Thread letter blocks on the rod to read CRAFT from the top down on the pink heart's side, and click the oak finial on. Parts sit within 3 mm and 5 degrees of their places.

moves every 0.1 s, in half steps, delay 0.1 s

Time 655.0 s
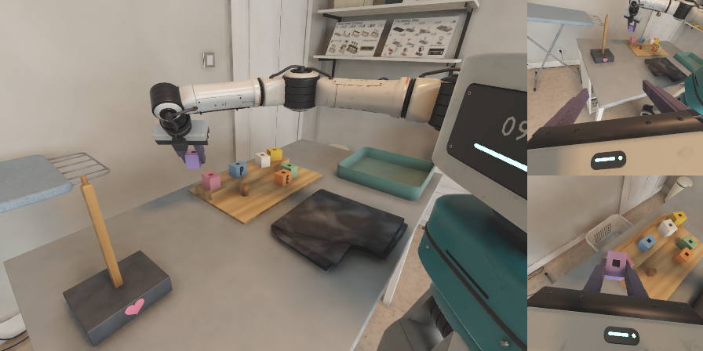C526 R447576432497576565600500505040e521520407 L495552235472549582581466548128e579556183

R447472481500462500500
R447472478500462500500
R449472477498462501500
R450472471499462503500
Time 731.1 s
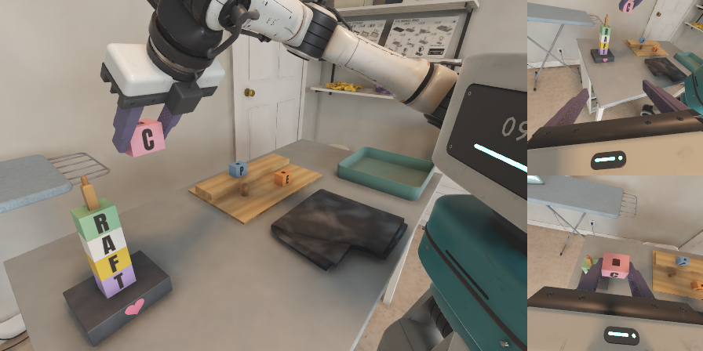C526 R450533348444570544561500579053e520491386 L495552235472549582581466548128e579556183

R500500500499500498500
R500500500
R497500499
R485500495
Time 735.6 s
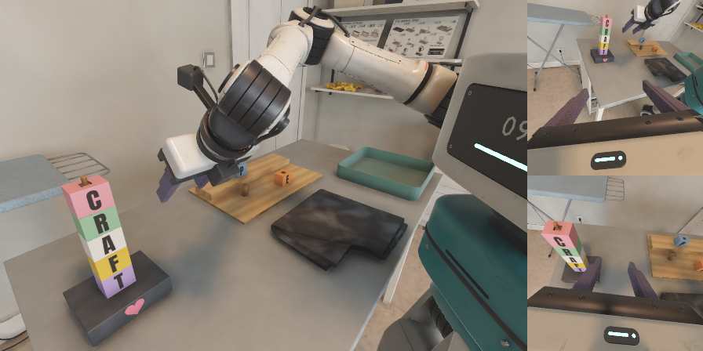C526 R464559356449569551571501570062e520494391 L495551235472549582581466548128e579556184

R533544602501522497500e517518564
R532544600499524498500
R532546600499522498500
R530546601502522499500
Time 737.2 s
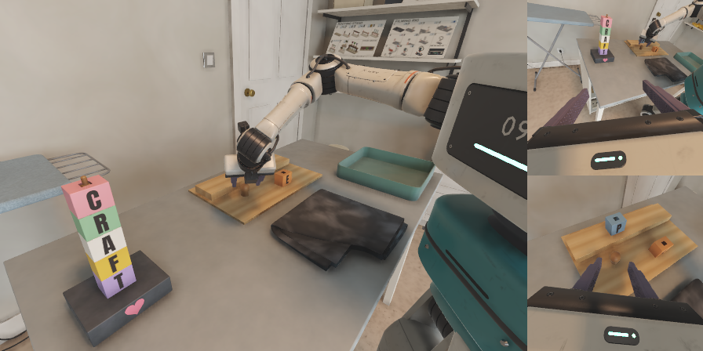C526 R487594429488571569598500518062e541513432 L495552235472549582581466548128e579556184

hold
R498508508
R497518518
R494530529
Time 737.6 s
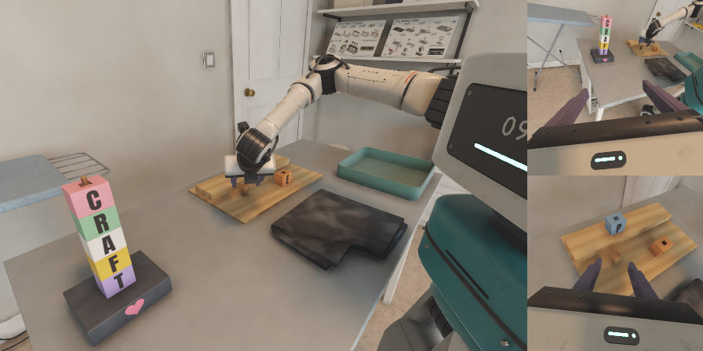C526 R487594429488571569599500517062e541514432 L495552235472549582581466548128e579556184

R493536535
R494536536
R493532535e511524510
R495528526e511524510
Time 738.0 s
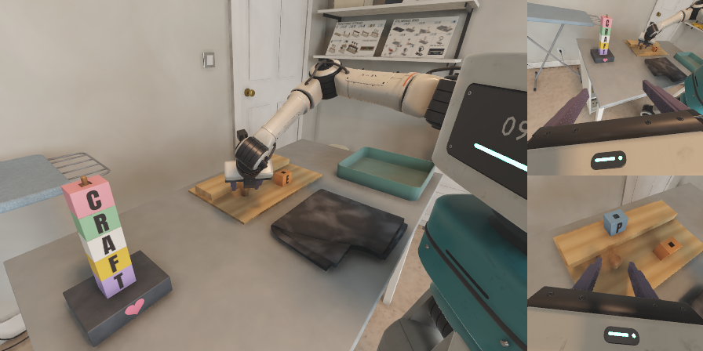C526 R486601436488571570599500517062e542517433 L495552235472549582581466548128e579556184

R497520518e505514504
R498508508
R499502503
hold
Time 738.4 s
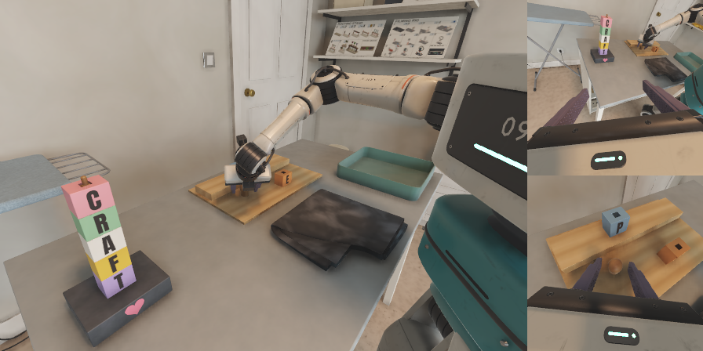C526 R485607441488571570599500517062e544520434 L495551235472549582581466548128e579556183

R500500500500500500460
R500500500500500500460
R500500500500500500460
hold
R500500500500500500465
hold
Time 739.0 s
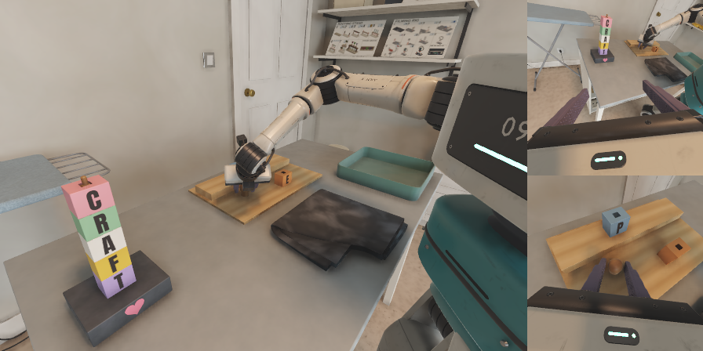C526 R485607441488571570599500517033e544520434 L495552235472549582581466548128e579556183

hold
hold
R500484500
R499466498
R499442494500496500500
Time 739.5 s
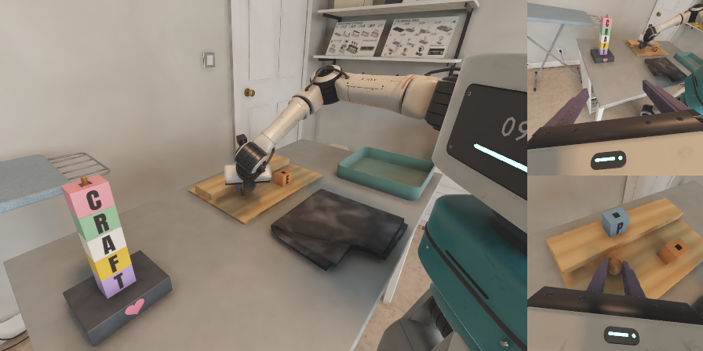C526 R485605441488571570599500517032e544520434 L495552235472549582581466548128e579556183

R496426486500492500500
R489422467500486500500
R483424447502476499500e504464500
R478430432502468499500
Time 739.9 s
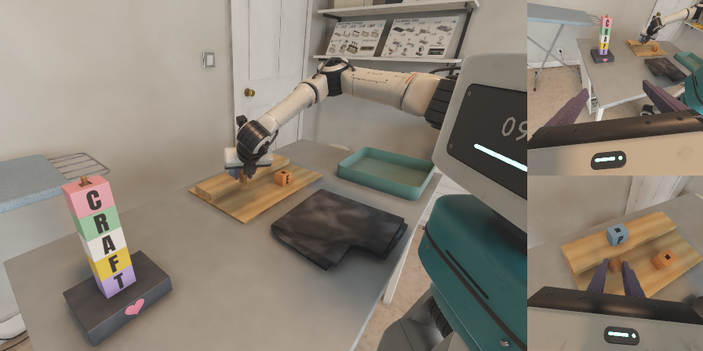C526 R483591437483571568597500524032e548515437 L495551235472549582581466548128e579556183

R475438424500466500500
R473442420500466500500
R471444420500464500500
R468444419500464500500
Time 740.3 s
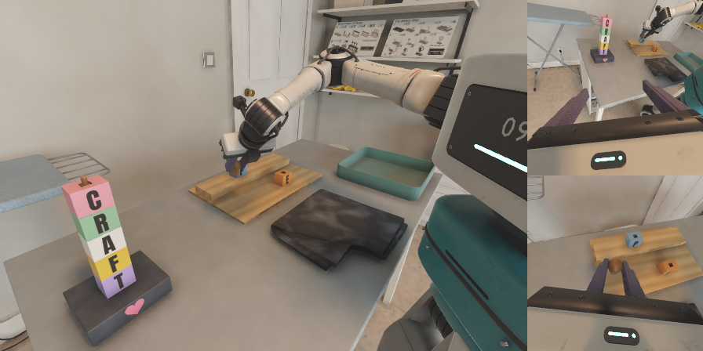C526 R479578424469571563590500544032e547508435 L495552235472549582581466548128e579556183

R467444417500464500500e487466482
R464444417500464500500
R462446418500464500500
R460448417500464500500
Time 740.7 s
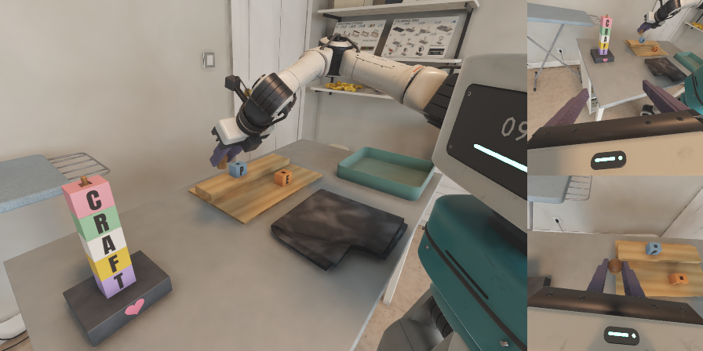C526 R471564403451570551572500569032e543502431 L495551235472549582581466548128e579556183

R457448416498464501500
R455448417498464501500e487474478
R453448418500462500500e487472475
R451450418500462500500
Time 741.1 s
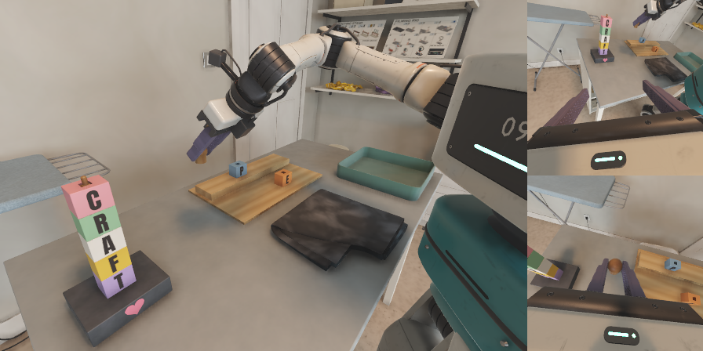C526 R461553385439571536551500586032e540497426 L495552235472549582581466548128e579556183

R449452419498464501500
R446454421498464501500
R443454424498464501500
R446458430498466501500
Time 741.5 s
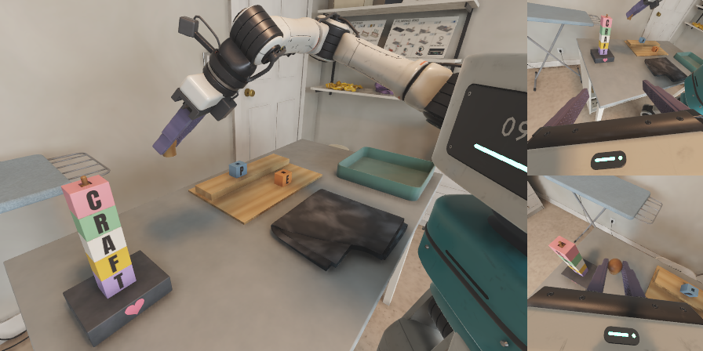C526 R452543370433571520528500596032e535493419 L495552235472549582581466548128e579556183

R450466439501470502500
R462476455501478502500e487494478
R474484471498486501500e495494487
R488490488498492501500
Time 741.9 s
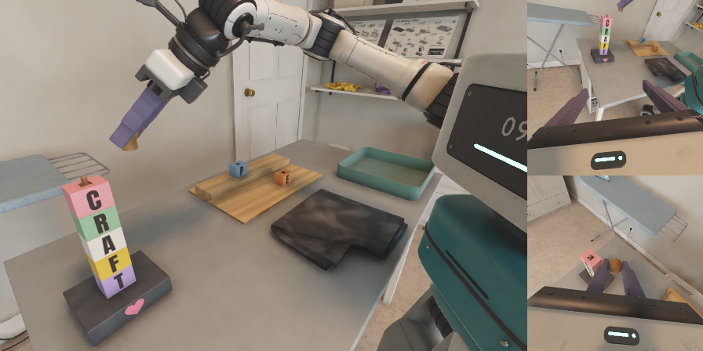C526 R439534354430571503503499600032e531491413 L495552235472549582581466548128e579556183

hold
R500500500
hold
hold
hold
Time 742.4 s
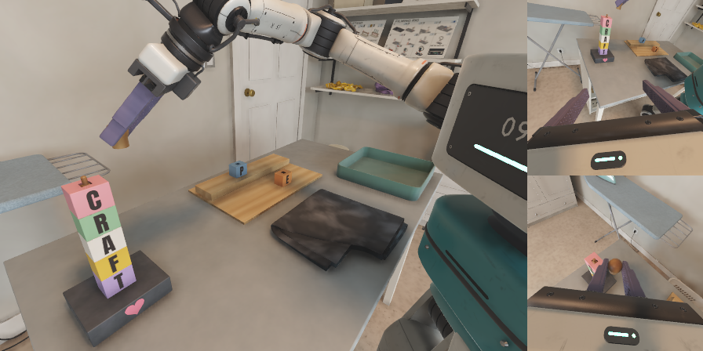C526 R438533353429571500500500600032e531491412 L495552235472549582581466548128e579556183

R493500488
R485500472
R475500454
R469502444
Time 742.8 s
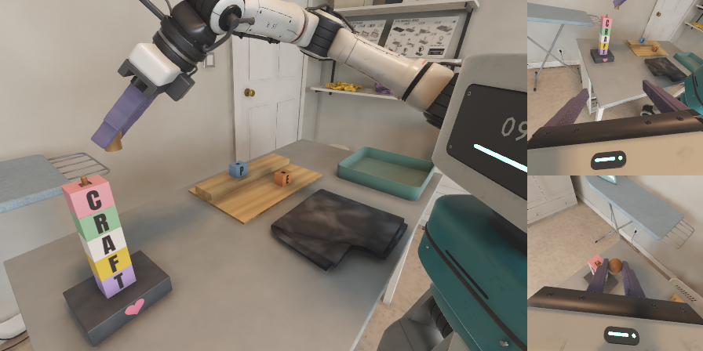C526 R436533349430571500500500600032e529491409 L495552235472549582581466548128e579556183

R470508446
R476516456
R485520474
R495522491
